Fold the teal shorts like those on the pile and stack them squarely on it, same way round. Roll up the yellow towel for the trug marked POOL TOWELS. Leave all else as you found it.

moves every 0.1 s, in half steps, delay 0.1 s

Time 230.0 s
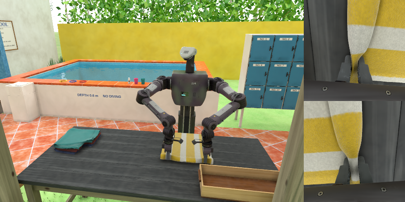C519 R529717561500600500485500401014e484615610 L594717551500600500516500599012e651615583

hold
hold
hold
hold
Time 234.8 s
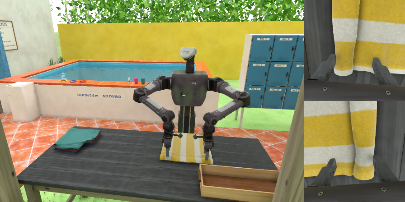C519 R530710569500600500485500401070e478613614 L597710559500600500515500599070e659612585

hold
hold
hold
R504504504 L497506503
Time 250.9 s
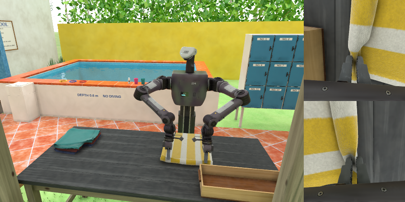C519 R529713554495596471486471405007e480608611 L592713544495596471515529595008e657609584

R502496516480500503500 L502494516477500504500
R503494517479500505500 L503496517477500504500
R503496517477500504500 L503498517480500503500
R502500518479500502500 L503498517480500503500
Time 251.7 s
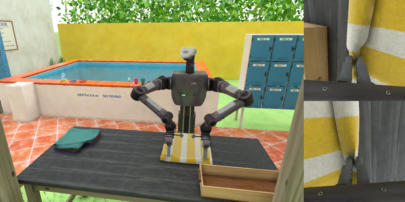C519 R530712560491582443487442419007e474610616 L593712551491581442512558580007e664611587

R505510518482498502500e495518506 L502510518480500503500
R501512517482500502500e501512501 L503510517482500502500e497514497
R502512516482500502500e512506490 L502512516484500502500e491512497
R502514513484500502500 L503514514484500502505e483508492
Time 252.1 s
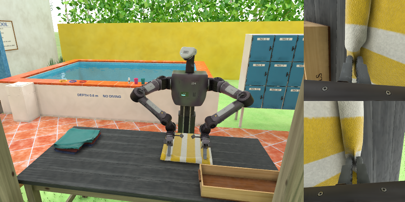C519 R531714564490572432489431429007e474614617 L594714554489572431511569571007e663613587

R500510508490500502500 L502510507
hold
L501500501
hold
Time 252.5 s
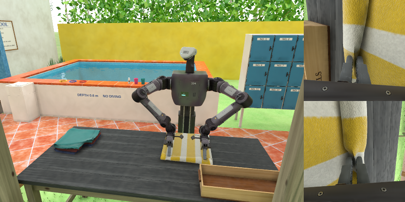C519 R531716566489566426490425434007e477613614 L594716556489567426510574566007e661614586

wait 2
R499502501501500501510 L500500503500500500510
R499500504501500501514 L500500503500500500515
R497498503 L501498501
R499496499501500499521 L501496499500500500521
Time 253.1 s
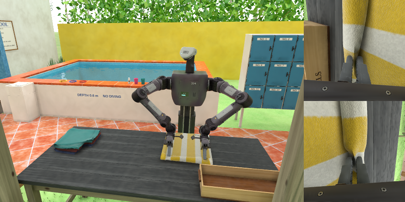C519 R531716566489566426490425434009e477613614 L594716556489567427510574566007e661614586

R500494497 L500494497
R501498501501500501504 L500492497500500500513
R500496500 L499494501
R500492503 L500492503
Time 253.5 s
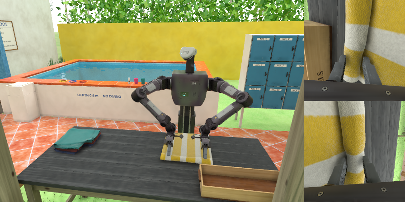C519 R531715565488567426490425434031e476613615 L594715555489567427510574566032e662613586

R503482511501500499500 L502482513
R505474524 L504474523501500501500
R505472527504500498500 L504472525503500500500
R505474524507500498503 L502474524507500498503
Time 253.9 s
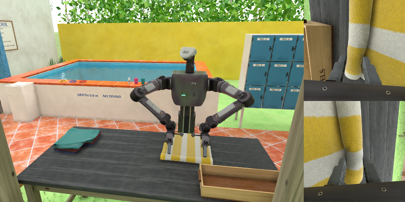C519 R531711568489568427490426433032e474612617 L595711558488568427510574567032e665612587

R506478514511500497500 L498480517513500498500
R502482504517500497506 L500482506516500498506
R497484497524500498500 L501482499523500496500
R497484497530500498509 L501484496530500495510
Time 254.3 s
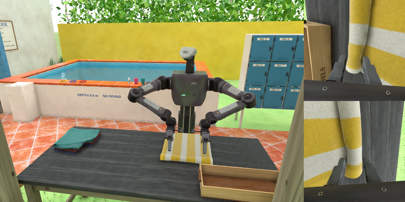C519 R532707570491575435488434425038e467617624 L595707561489575435512566574034e673617592

R497488497531500496500 L503488494532500495500
R498492496532500495504 L501492496532500495504
R498494496532500495500 L500496494531500493500
R498496493531500496500 L498498493531500493500
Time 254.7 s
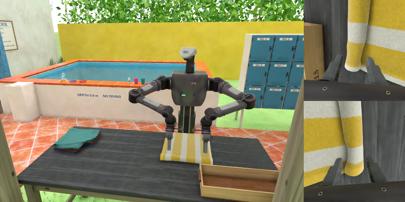C519 R532705569494589455486455412046e468618624 L595705559492589455514546588046e672619592

R498500493530500498500 L498498493530500495500
R498500493530500498505 L498500493528500496505
R500500492528500496500 L500502492528500496500
R500502492527500495500 L500502492528500496500e463486481
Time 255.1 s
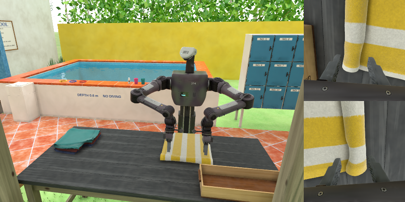C519 R531705567496597477485476404051e472616619 L594705557496597476515524596051e667617589

R500504492527500495500e532486472 L498502493527500495500e458472477
R500504494525500496504e536478468 L498504496527500495504e454474479
R498504496525500496500e539478468 L498506496525500496500e454480482
R500506497525500496500e541482467 L500506497523500496500e454484485
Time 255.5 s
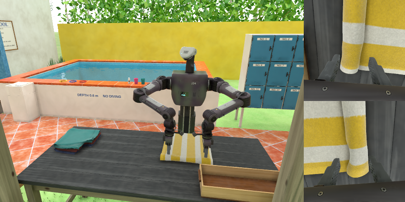C519 R531706565500600497485497401055e478613614 L594706555499600498515502599055e659613585

R500506497523500496500e541484470 L500504497523500496500e450482486
R499504499518500498500e539486476 L500504497520500497500
R500502500510500498500 L500502500511500497500e467494494
hold
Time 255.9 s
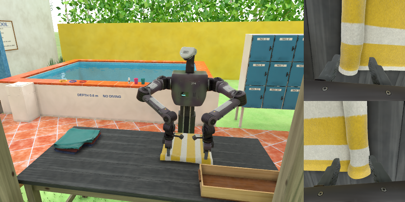C519 R531707564502599513485513402055e486609608 L594707554502599513515487598055e650609582

R500498503500500500500
hold
hold
L500500500
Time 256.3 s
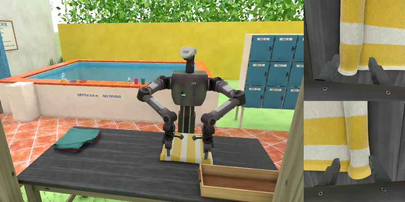C519 R531707564502599514485514402055e487609608 L594707554503599514515486598055e649608582

hold
R498502496503500500495 L500502497501500501495
R498508482506500500500e538498480 L497508486506500500500e464496494
R496514475507500498500e549496477 L497514480507500498500e452492490
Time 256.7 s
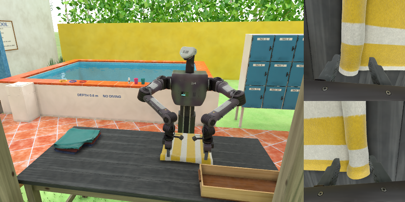C519 R530708563502599515485516402055e487609607 L594708553502599515515485598055e648609582

R495516476507500498500 L498516482507500498500
R497518489506500500495 L500516492506500500500
R500518500503500500500 L500516500503500500495
R502518504500500500496 L502518504
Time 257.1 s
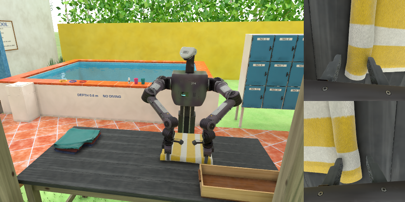C519 R530712558503598520485521403045e496610603 L593712549503598520515480597045e640609581

R500520506500500500500 L500522506500500500497
R499524504 L502526504
R499528501 L502528504
R501522501 L501522501
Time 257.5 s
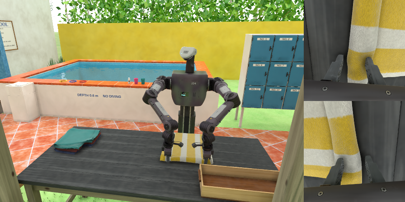C519 R530717559503598521485521403041e497613603 L593717550503598521515479597042e638612581

hold
R500504503
R500506503500500500495 L501506501497500500495
hold
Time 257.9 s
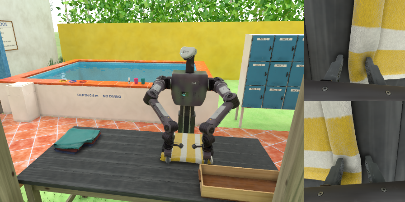C519 R530719559503598521485521403041e499615603 L593719550503598521515479597042e637614581

hold
hold
L501506501
R500504500
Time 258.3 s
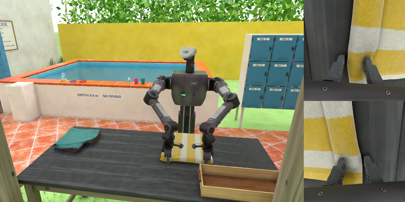C519 R530719559503598522485522404036e499615603 L593718550503598520515479597038e638614581

R500504500500500500495 L501506501501500499495
R500504503503500500500 L502506504506500500500
R500506506508500500495 L502506504508500500495
R500506506511500500500 L503506506510500498500
